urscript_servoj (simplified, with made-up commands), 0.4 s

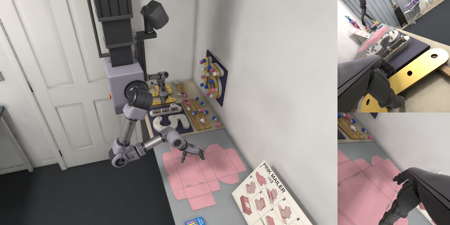R joints -33 8 138 0 -68 0, 295 -303 964, 1 -11 -99, 100 8 0, 96, tips 15 -12 123, 26 105 124, 5 106 125, -16 106 122, -40 102 103. L joints 10 38 61 73 -93 -115, 347 486 824, 0 0 -100, 8 100 0, 65, tips 15 -7 124, 24 -87 126, 5 -87 125, -11 -40 66, -27 -37 60. Torso joints 583. Base. Camera -111 -1155 2082, 23 74 -63, 95 -31 -2
right: servoj([-0.5719, 0.1391, 2.4102, 0.0032, -1.1903, -0.0005])
right: rq_move(0)
right: set_thumb([0.015, -0.012, 0.123])
right: set_index([0.026, 0.105, 0.124])
right: set_middle([0.005, 0.106, 0.125])
right: set_ring([-0.016, 0.106, 0.122])
right: set_little([-0.040, 0.102, 0.103])
left: servoj([0.1741, 0.6643, 1.0717, 1.2678, -1.6179, -2.0095])
left: rq_move(83)
left: set_thumb([0.015, -0.007, 0.124])
left: set_index([0.024, -0.087, 0.126])
left: set_middle([0.005, -0.087, 0.125])
left: set_ring([-0.011, -0.040, 0.066])
left: set_little([-0.027, -0.037, 0.060])
set_torso([0.583])
set_base([0.000, 0.000, 0.0000])

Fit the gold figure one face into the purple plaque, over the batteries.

left: servoj([0.1774, 0.6640, 1.0677, 1.2655, -1.6186, -2.0115])
left: rq_move(108)
left: set_thumb([0.015, -0.012, 0.124])
left: set_index([0.024, -0.083, 0.126])
left: set_middle([0.005, -0.082, 0.125])
left: set_ring([-0.011, -0.040, 0.065])
set_base([0.000, 0.000, -0.0001])
